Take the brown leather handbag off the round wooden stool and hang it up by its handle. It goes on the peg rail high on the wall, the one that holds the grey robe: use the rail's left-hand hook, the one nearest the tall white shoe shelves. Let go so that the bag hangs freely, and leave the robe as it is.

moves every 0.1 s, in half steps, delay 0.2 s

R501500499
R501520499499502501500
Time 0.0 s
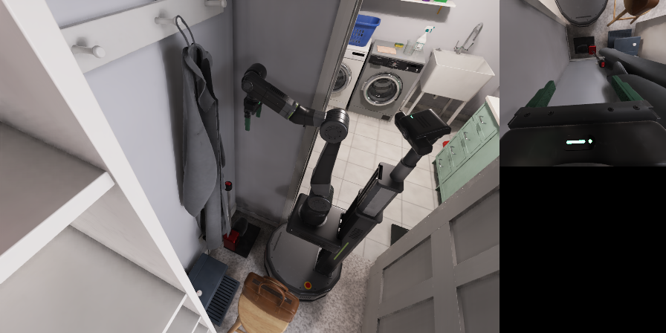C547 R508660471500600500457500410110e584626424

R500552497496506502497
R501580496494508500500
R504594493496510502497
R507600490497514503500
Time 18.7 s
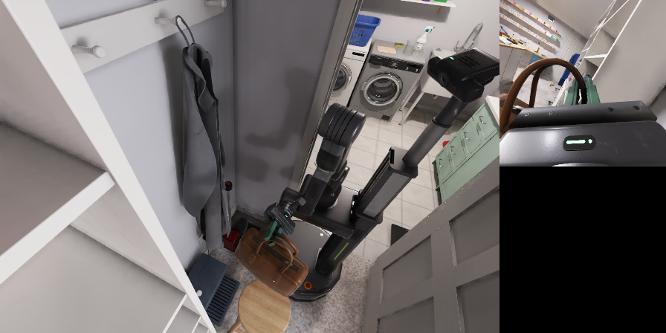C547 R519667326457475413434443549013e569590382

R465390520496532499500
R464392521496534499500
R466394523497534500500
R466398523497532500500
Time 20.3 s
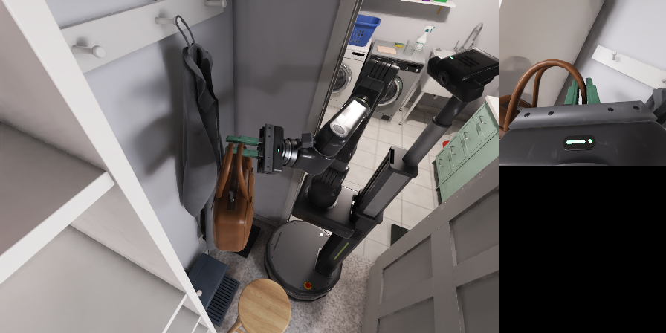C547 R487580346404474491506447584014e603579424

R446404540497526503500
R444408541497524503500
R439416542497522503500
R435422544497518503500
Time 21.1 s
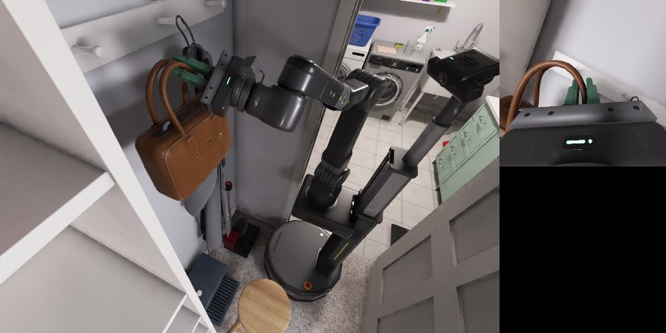C547 R462546361407475526535448578014e585580407

R449482535
R457490531
R467496524
R477496519
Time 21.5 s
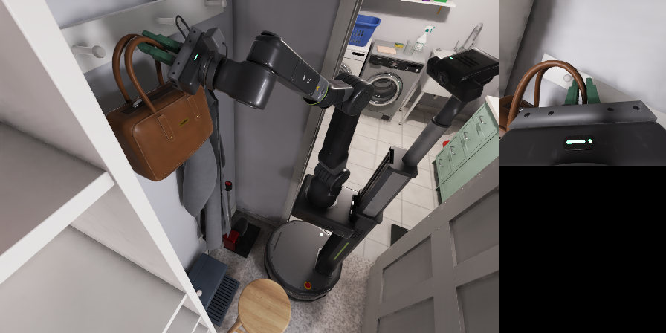C547 R445539371407475527536448577014e576582405

R491496510
hold
R506494503
R506494503497500503500
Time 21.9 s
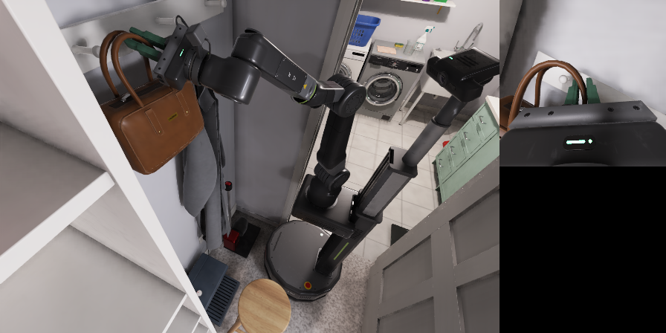C547 R439539375407475526536448577014e572583405

hold
hold
R504494501500500503500
hold
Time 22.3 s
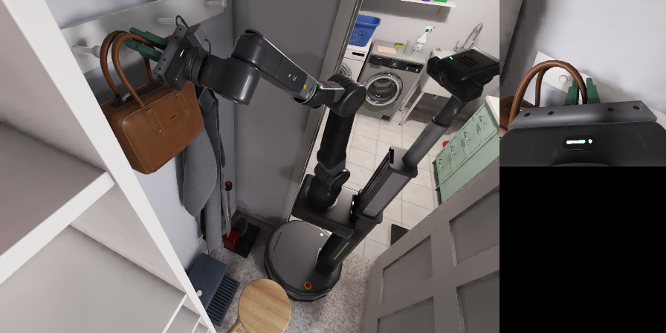C547 R439539375407475527536448578014e572583405

R497496503
R486500506497500503500
R474502511
R468502514
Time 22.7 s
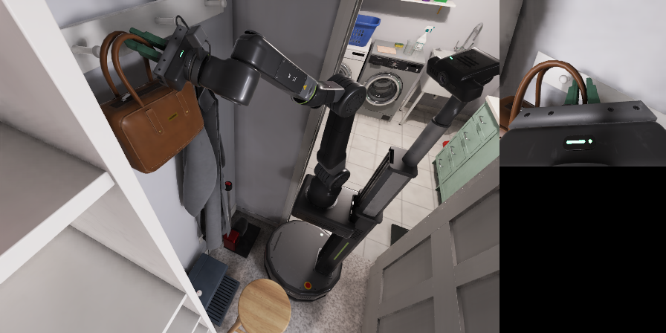C547 R439539374407474526536448577013e571583405

R465500517
R463496520
R460496523
R459496524
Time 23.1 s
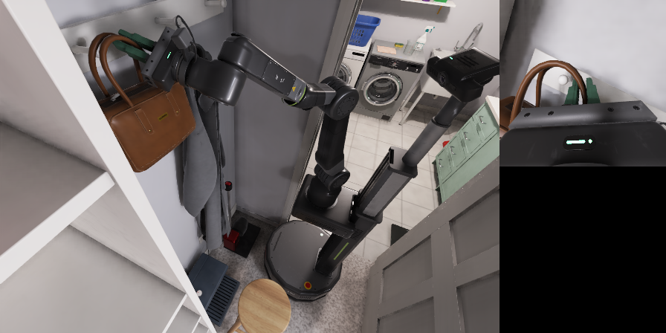C547 R432541376407474527537449578013e566585404

R460494523
R464494521
R470498518
R477504517
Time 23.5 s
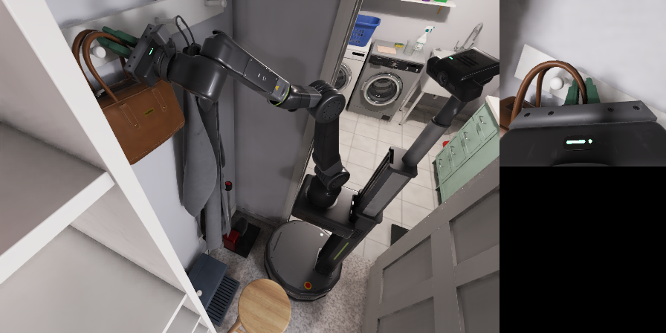C547 R421541381407474527537449578014e557589403

R484510512
R490516507
R496516504
R503512503
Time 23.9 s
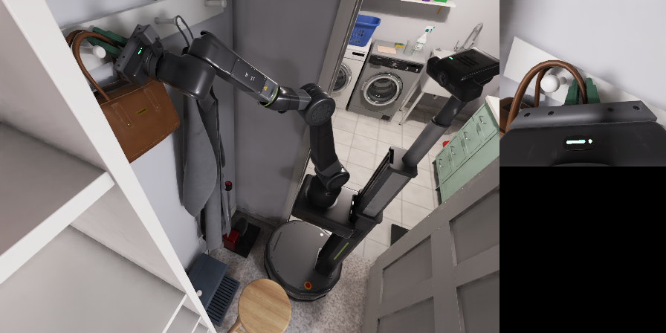C547 R415543385407474527536449578013e551591403

R504506504
hold
R503496503500500503497
hold
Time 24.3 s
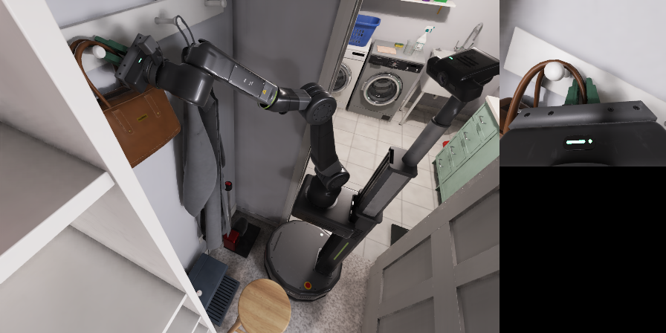C547 R414547385407474526536449578013e552591404

hold
hold
hold
hold
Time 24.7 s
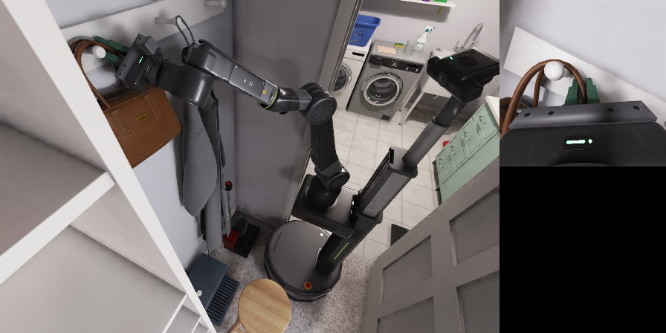C547 R414547385407474526537448577013e552591404

R503494503
hold
hold
R503496503500500500532
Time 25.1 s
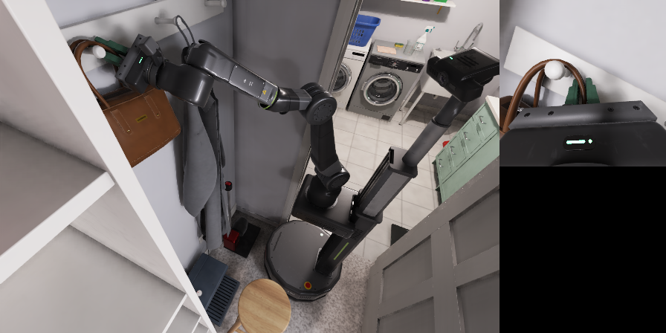C547 R414547385407474526536448577013e552591404

hold
hold
hold
hold
hold
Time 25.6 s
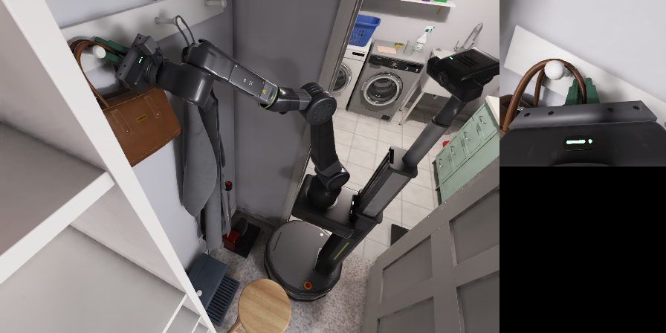C547 R414547385407474526536448577014e552591404

hold
hold
R515500498
R532502492
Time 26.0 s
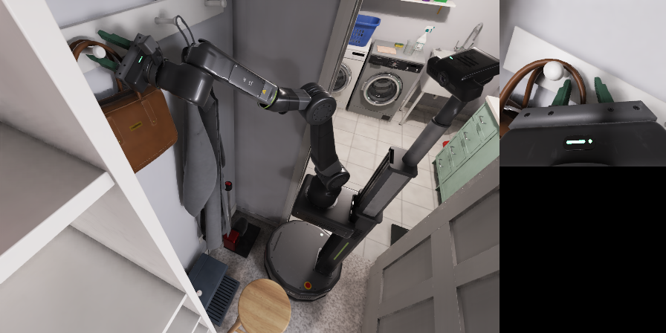C547 R414547385407474526536448577045e552591404

R549502485
R560502482
R570506477
R578508474
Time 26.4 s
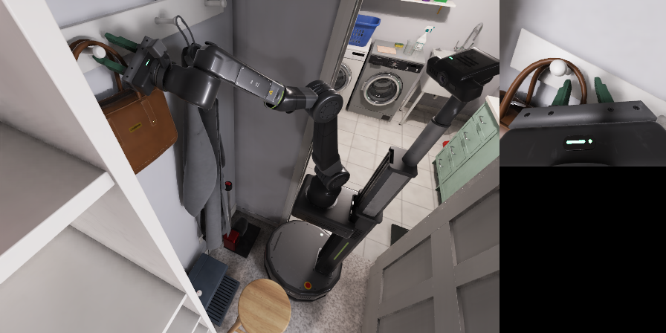C547 R419548383407474526536448577045e558588404

R584508471499502501540
R584508471500502500540
R575508474500500500540
R567506480499500499540
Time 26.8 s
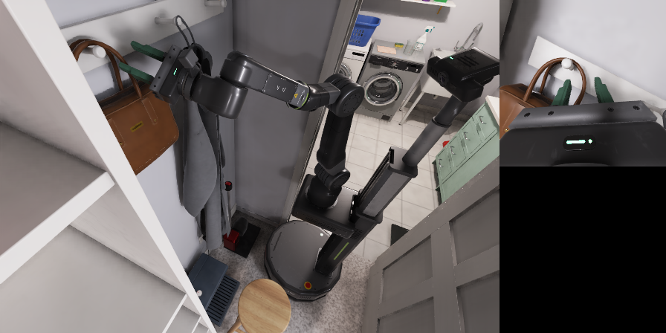C547 R435550377407473526537449577045e572583405

R556504484499500499540
R546504485500500500534
R531504493
R513500498
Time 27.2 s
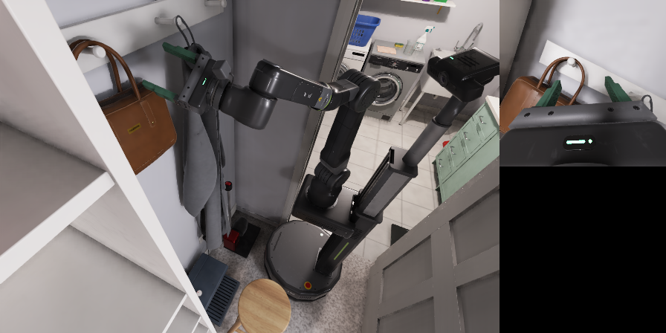C547 R450551371407474526537448578086e583581408

hold
R500500503
hold
hold
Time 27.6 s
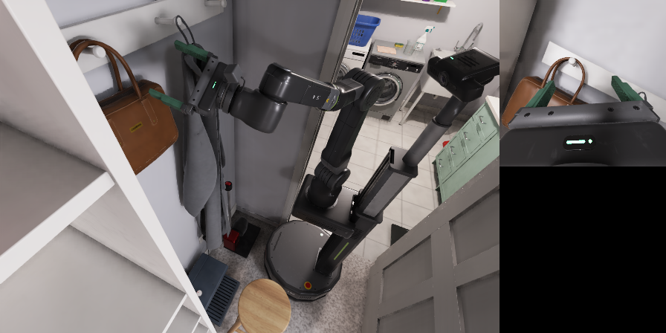C547 R454552370407473526537448577110e585580409

hold
hold
hold
hold
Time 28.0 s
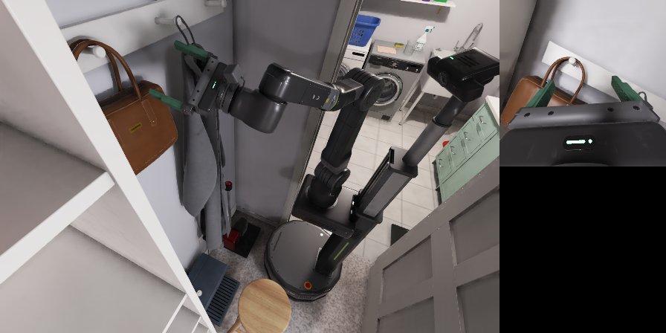C547 R454552370407473526537448577110e585580409

R502498504
hold
hold
hold
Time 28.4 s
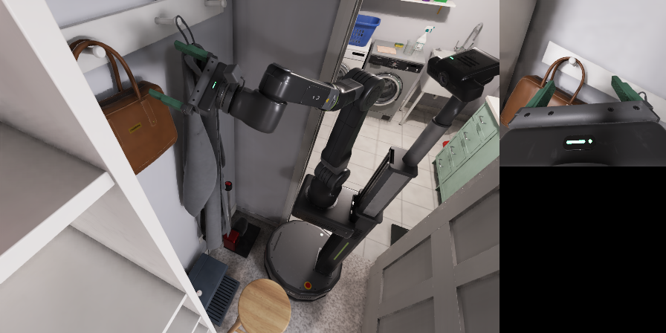C547 R454552370407473526537448577110e585580409

hold
hold
hold
hold
